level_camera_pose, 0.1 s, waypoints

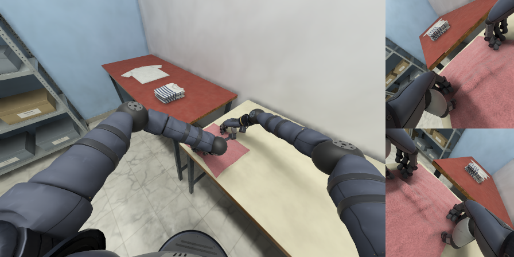R 206 580 527, -4 100 1, -77 -4 63, 34, tips 15 23 124, 21 71 125, 4 73 125, -13 71 122, -28 72 109. L 54 582 404, 0 100 4, 51 4 -86, 18, tips 16 -34 122, 21 -66 124, 4 -68 124, -13 -67 122, -28 -69 109. Base. Head 10 45. Camera 596, 0 71 71, 100 0 0
R552645382496600501423496563034t500500500i500500500m500500500r500500500l500500500 L513645351500600504551504414018t500500500i500500500m500500500r500500500l500500500 B500500500 E500500

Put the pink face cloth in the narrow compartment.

R552645382496600501423497564023t501512498i500495499m500496499r501497500l500497500 L513646351500600503551502414030t499511502i500495500m500498501r500497500l500496500 E501503
